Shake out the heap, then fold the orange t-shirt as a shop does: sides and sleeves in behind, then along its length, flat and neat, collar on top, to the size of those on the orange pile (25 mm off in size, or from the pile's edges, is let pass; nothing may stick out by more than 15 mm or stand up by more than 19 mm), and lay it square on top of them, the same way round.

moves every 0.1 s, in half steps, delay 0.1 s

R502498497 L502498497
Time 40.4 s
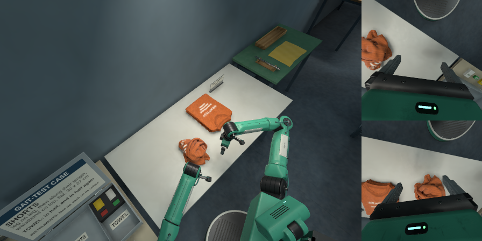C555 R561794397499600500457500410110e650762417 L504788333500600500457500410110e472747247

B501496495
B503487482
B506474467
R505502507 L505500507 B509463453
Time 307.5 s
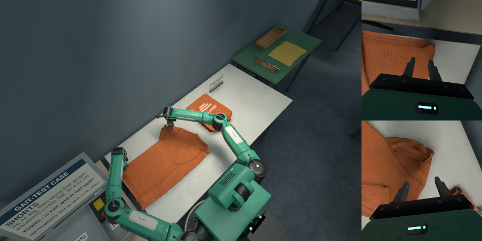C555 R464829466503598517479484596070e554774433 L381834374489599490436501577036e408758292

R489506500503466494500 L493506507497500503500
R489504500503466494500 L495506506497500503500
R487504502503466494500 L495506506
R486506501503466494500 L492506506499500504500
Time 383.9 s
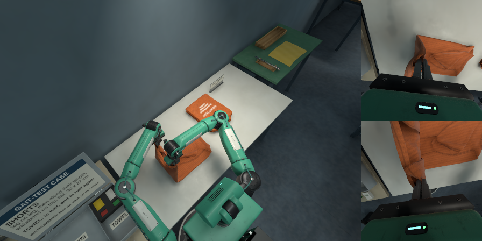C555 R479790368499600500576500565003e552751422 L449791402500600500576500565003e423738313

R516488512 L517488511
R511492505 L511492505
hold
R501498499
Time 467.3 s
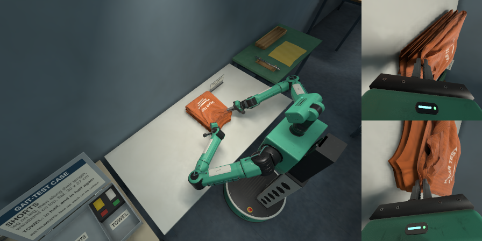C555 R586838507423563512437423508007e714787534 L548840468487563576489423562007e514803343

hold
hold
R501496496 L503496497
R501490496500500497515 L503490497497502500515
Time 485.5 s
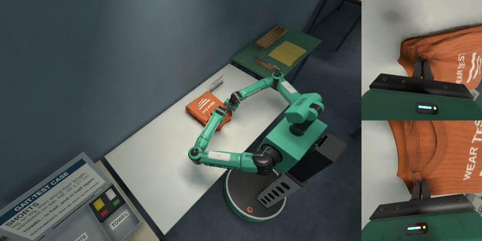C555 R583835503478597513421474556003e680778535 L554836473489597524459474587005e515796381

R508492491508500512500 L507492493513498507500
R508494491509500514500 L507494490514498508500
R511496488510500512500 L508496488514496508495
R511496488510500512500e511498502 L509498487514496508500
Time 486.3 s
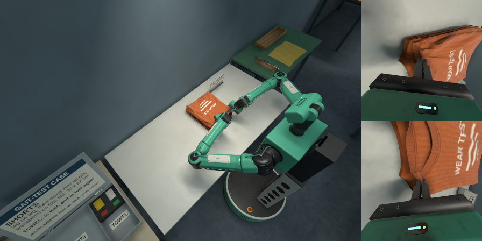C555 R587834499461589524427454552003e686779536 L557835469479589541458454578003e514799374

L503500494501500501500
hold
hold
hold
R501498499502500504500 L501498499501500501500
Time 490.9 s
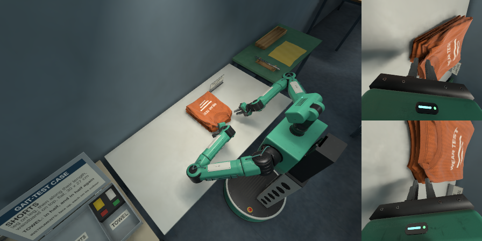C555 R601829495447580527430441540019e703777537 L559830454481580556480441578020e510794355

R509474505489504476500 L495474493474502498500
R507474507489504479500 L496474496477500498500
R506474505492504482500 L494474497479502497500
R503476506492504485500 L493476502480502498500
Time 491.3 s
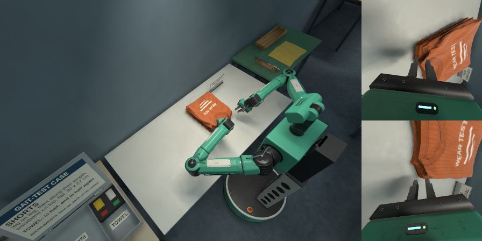C555 R602823496462590521423457547019e699771538 L558825454483590540480457588020e509787362

R502480504492504488500 L493480502484500499500
R502486504497502492500 L496486502490500499500
R501490501500500494500 L497490500
L501494499497500500500
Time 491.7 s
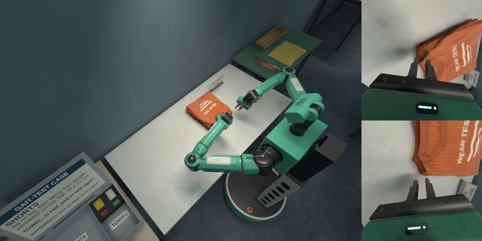C555 R603820497470594518420465550019e697768538 L556821454484594531480467592020e508785366

hold
hold
hold
R500498500499502501507 L500498500501500501506
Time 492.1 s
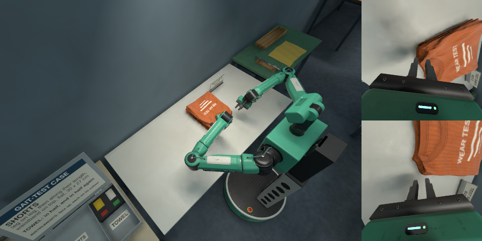C555 R603819497471594518420466550019e697768538 L556821454484594530480467592020e508784367

R499498501499504501500 L499498501501502501500
R496496504499506501500 L496496504499504501500
R492496506499508501500 L493494507499504501500
R489496509499510501500e492496500 L491494510500506503500
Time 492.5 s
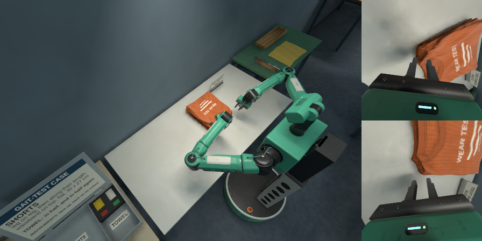C555 R602819498471594518423465553026e696769538 L555820455484594530482467593026e508784367

R488494510497512503500e490492499 L489494512500506503500
R486492515496516504500e493498499 L488492513499508504500
R484494518494518503500 L485492516499510504500
R480494519494520503500 L483492522497510503500
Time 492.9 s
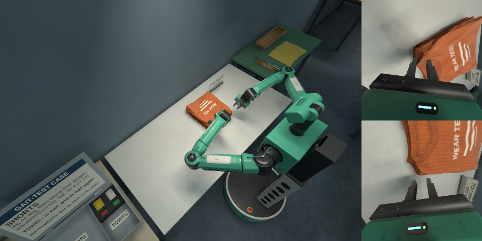C555 R598818502471594519429465562026e695768538 L552819458483594530488468594026e508782368

R480494519496522504500 L481494523496512504500
R477492522495524506500 L478492524497512506500
R476492524495524506500 L477492525499512507500
R473494524495526506500 L477494528499514507500
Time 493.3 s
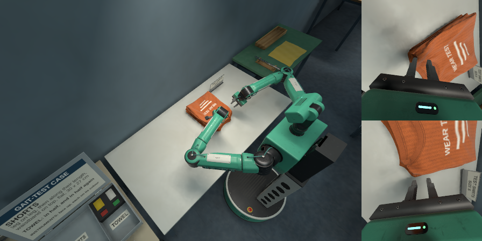C555 R593817507471594520442467575026e692769538 L547818464483594530498470595026e508781371

R470496527495528506500 L476494529497516506500
R470496530492530506500 L472494531496516507500
R470496530492530506500 L470494532496516507500e501482520
R469496531493530507500 L472496534499516507500
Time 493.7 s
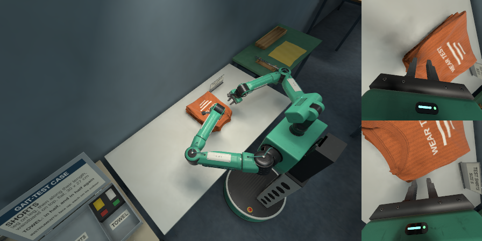C555 R586816513472594520462469587026e687770537 L541817471481594529511473596026e509778375

R466498531493532507500 L470496535499516507500
R466498531493534507500 L469496537496518507500
R465498533493534507500 L468496538496518507500
R465498535493532507500 L469498540498518509500
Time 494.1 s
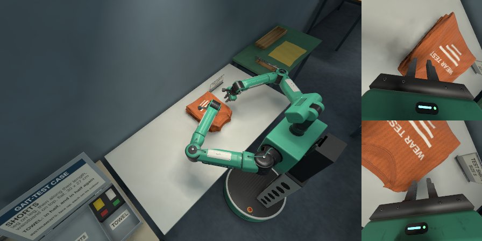C555 R578816520472594522486474595026e682772536 L534817480481594529525476594026e510776380

R463498534492534509500e470502494 L468498538496518510500
R462500536492534509500 L466498540495520509500
R461500537493534507500 L464500545495520509500
R459504539495534509500 L462504547495518509500
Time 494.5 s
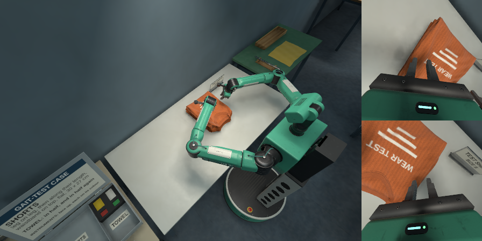C555 R570816529473593523513480597026e675772535 L526817489479593529540481590026e511774386

R456506539495534509500 L462506547495518509500
R461508537495532509500 L464506545498520509500
R461508537495532509500 L464508545498520509500
R462510536495530509500 L466510542495518509500
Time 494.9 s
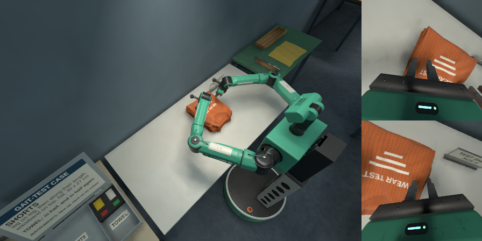C555 R560818538473593525538487591026e667775532 L518819500478593529554488583026e515774394

R465510533493530507500 L468510541495518509500
R470512530493530507500 L472512537498516509500
R471512525496528507500 L474514531498516509500
R475514521496526507500 L477514525496516507500
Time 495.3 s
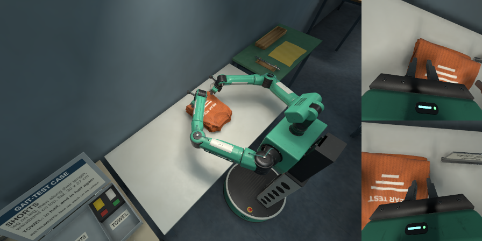C555 R552821545474593526559494581026e659776529 L511822509476593528565494576026e518773402

R480514519496526507500 L481514523496514507500
R485516516497520506500 L484516518497510506500
R488518513497514503500 L488520513499508504500
R491526510499508501500 L490528507
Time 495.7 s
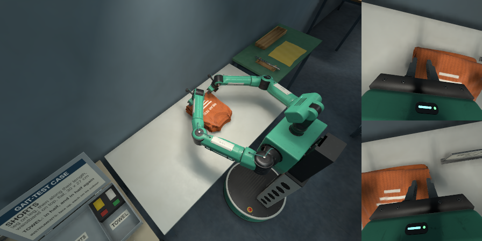C555 R548825550475593527572500569026e655779527 L506826514475593528572499569026e521774406

R493532507 L493532507500502500500
R497532506 L496530507
R497526503 L496526504
R497520500 L499520501
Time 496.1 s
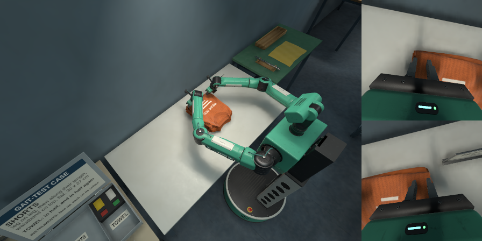C555 R546832552475593527574500568026e653782525 L504833516475593528574500568026e523778408

R500516500 L500514500
R500510500 L500510500
R500506500 L500506500
hold
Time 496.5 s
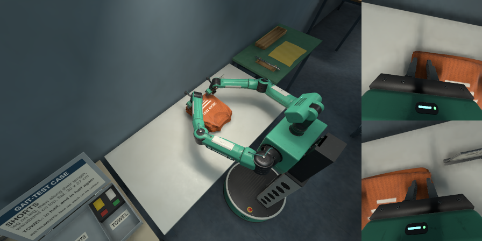C555 R545835552475593527574500568026e652783525 L504837517475593528573500568026e524779409

hold
hold
L501500499
R500502500 L500502500
R500504500 L500504500
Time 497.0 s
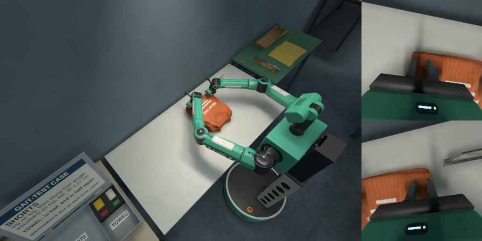C555 R545836552475593527574500568026e652783525 L504837517475593528573500568026e524779409

R500504500 L500504500
R500504500 L500506500
R500504500 L500506500
L500504500
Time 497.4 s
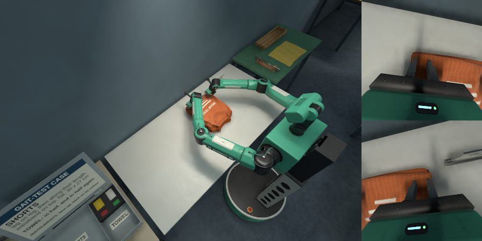C555 R545837553475593527574500568026e652784524 L503839517475593528573500568026e524780410

R500502500 L500504500
L499504499
R500504500 L499504499
L500504500
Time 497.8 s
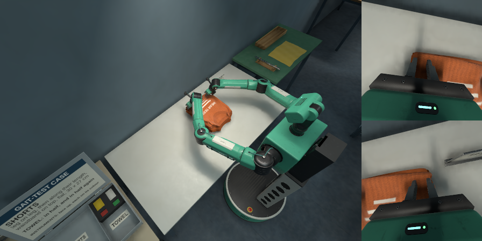C555 R545837553475593527574500568026e651784524 L503839517475593528574500568026e525780410

L500504500
R501504501
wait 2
R500498500 L500498500
R500490500 L500490500
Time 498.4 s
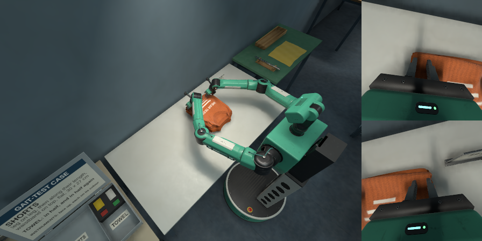C555 R545837553475593527574500568026e651784524 L503839518475593528574500568026e525780410

R501478499 L501478499
R503464497 L501466496
R504454493501498501500 L504454490499498501500
R504452487 L506450484
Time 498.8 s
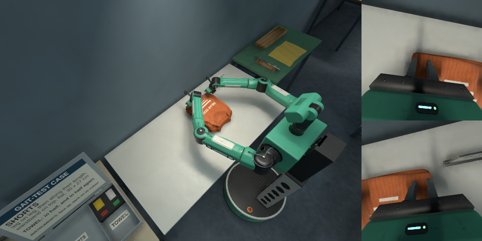C555 R545831552474593527573500568026e652781525 L503833517474593527573500568026e523777409

R503448479 L504448472500500500500
R502452469500500500514 L501450457
R500462462499502499500 L501456449
R503476459497500497500 L505470445497500497500
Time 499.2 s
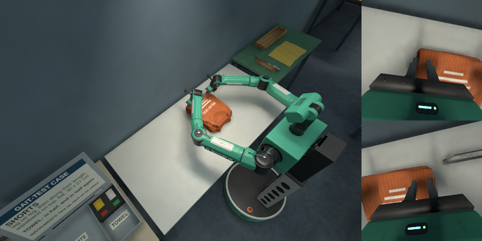C555 R545821546475593527573500568040e653777526 L504823509474593527573500568026e518773401

R505490456496500496500 L508480444494500495500
R505498456493500493500 L510486444493500493500
R505498453493500493500 L510490444493500493500
R507498454493500493500 L510492444493500493500
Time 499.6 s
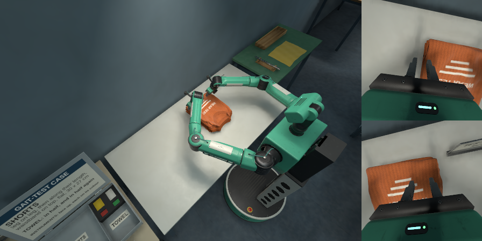C555 R546820537478595523573500568040e651776526 L505819496478595523573500568026e513771391

R508498459494500495500 L512494451493500493500
R507498463496500496500 L511496458494500495500
R506498476497500497500 L509498470
R504500484497500497500 L506498481499500499500
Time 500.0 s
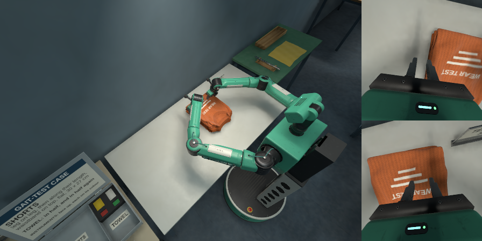C555 R547820529482596520573500568040e650776525 L507819487481596520573500568026e510771384

R504500490 L504498490499500499500
hold
R503498500
hold
hold
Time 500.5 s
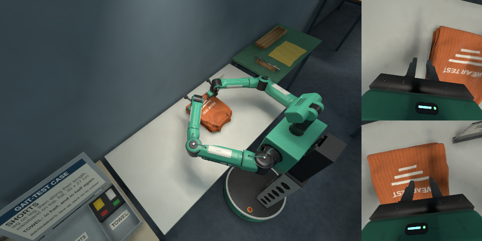C555 R547820528482597519573500568040e650777525 L507819486482597519573500568026e510771384

hold
R501500499 L506498497499500499500
R501506499 L511498494
R500512500499500499500 L519498488497500497500
R500516500497500497500 L525500482496500496500
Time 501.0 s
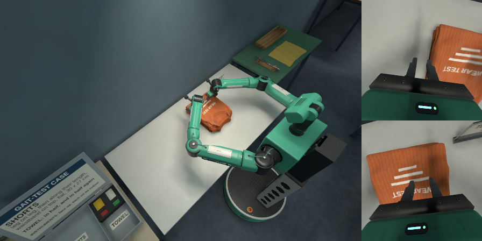C555 R547822528483597519573500568040e649777524 L509819485483597518573500568026e510771383

R500520500496500496500 L530502479496500496500
R500524500496500496500 L536502476494500495500
R500524500496500496500 L543502474493500493500
R500524500496500496500 L547504475493500493488
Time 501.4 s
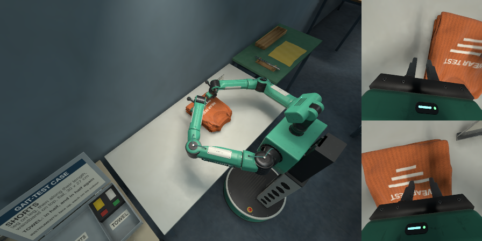C555 R546827528486598515573500568040e647779523 L517820480487598513573500568026e510772381

R501522499497500497500 L549504477493500493500
R503522500497500497500 L550504478493500493500
R503518500 L549504480494500495500
R503514500 L549506482494500495500
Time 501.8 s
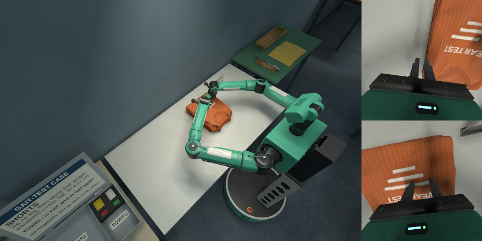C555 R546832528488599513573500568040e646782522 L527821475492599509573500568014e510773381

R504512498 L547504484494500495500
R504512498 L545504490496500496500
R503508500 L538504491496500496500
R501506499 L531504493
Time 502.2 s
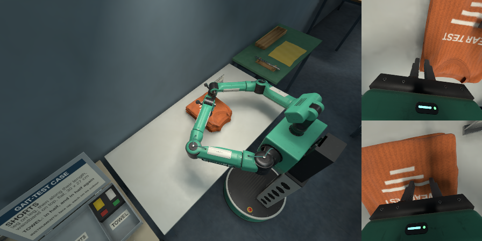C555 R546835529488598513573500568040e646783521 L536822472495600505573500568014e510774382

R501504499 L522502493497500497500
L515500495
hold
hold
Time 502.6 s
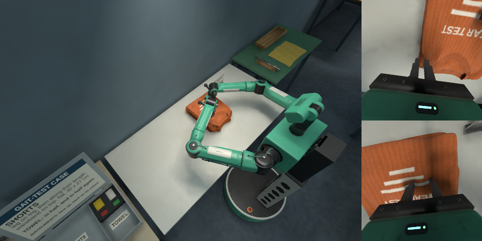C555 R546836528488598513573500568040e646783521 L540823472496600503573500568014e510775383

L503498500
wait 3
R501500499
R501502499
R503504500
R503504500
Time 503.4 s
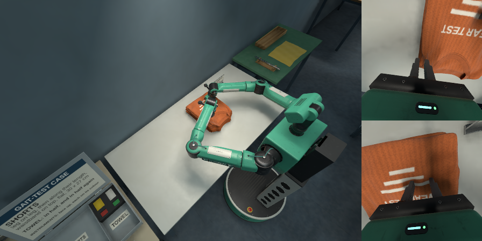C555 R546836528488598513573500568040e646784521 L540823472496600503573500568014e511775383

R501504501
R500504500
R501504499
hold
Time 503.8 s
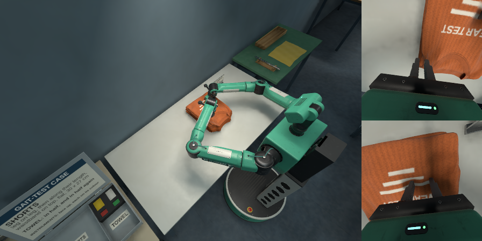C555 R546837529488598513573500568040e646784521 L540823472496600503573500568014e511775383

R503502500
R501504501
hold
hold
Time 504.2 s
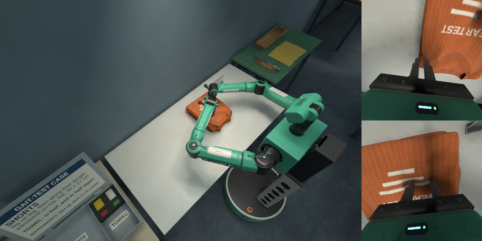C555 R546838529488598513573500568040e646784521 L540823472496600503573500568014e511775383

R503496500
R503488500
R500476500
R501466499
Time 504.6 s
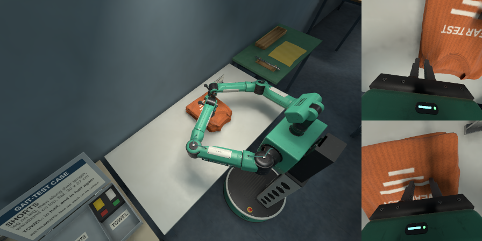C555 R546835529488598513573500568040e646783521 L540823472497600503573500568014e511775383

R506462500
R513462504
R527462512
R543466515499500501490
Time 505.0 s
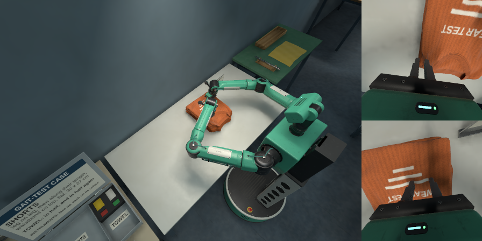C555 R548827530488598513573500568040e649779524 L540823472497600503573500568014e511775383

R552474518
R553482519497500497500
R552488518494500495500
R546494515494500495500
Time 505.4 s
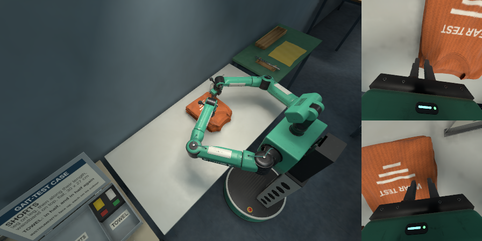C555 R560823534489599511573501568030e659778529 L540823472496600503573500568014e511775383

R540496512494500495500
R534496510494500495500
R527498506496500496500
R519498503
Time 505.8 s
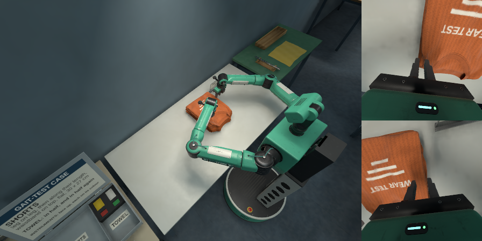C555 R567823537493600507573501568030e664778531 L540823472496600503573500568014e511775383

R508498500500500497500
hold
R501498499
hold
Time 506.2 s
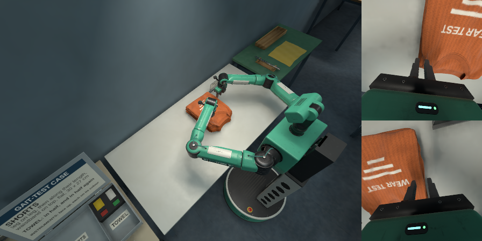C555 R568823537494600507573500568030e665778531 L540823472496600503573500568014e511775383

hold
hold
R474504493500500500477
R446508488
R427512485
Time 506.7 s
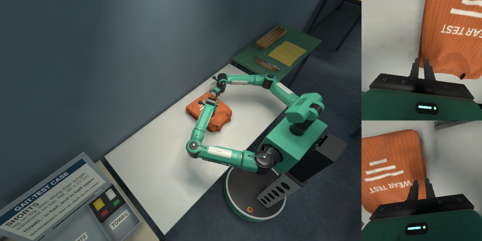C555 R562824536494600506573500568005e658778529 L540823472496600503573500568014e511775383

R423514483
R429514483
R441516487
R467526491
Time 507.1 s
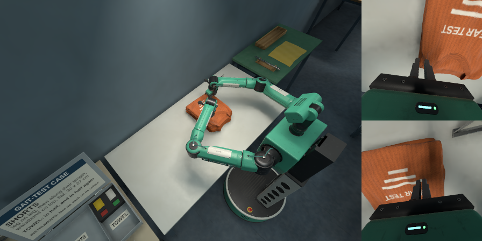C555 R546828533495600506573500568005e643778520 L540823472496600503573500568014e511775383

R491536498
R503538500
R504530498
R504520498
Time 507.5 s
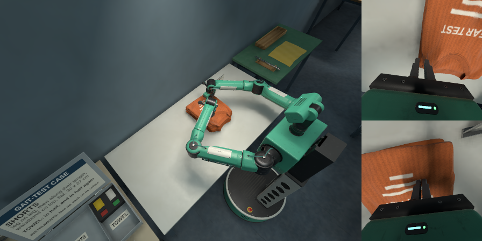C555 R545836533494600506573500568005e641782518 L540823472496600503573500568014e511775383

R503508500
R501504499
R501500499
R503490500
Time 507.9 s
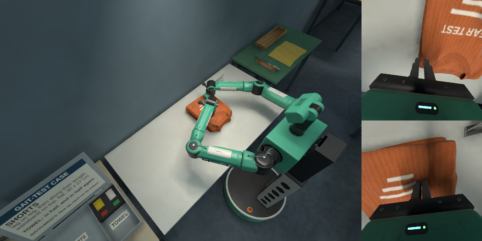C555 R545837532494600507573500568005e641782518 L540823472496600503573500568014e511775383

R503478500
R503460500
R506448500 L500500503500500500494
R519464506 L491504519
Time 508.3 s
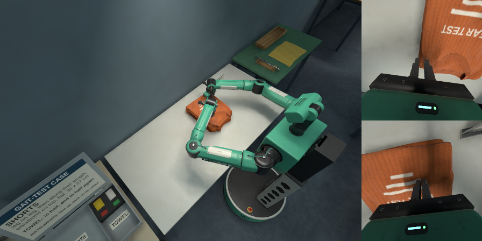C555 R545830533494600507573500568005e642779519 L539823472497600503573500568005e511775384

R533484514 L479512538
R545494519 L468518552
R549496521 L467518557
R549498518 L468518552
